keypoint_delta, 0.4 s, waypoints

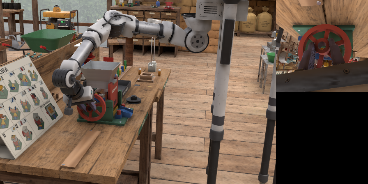R -184 504 1363, 31 72 62, -95 26 18, 29. Base. Camera 1399, 1 30 95, 100 -2 0

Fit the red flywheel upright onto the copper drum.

R500496505473507507528492497 B500500500
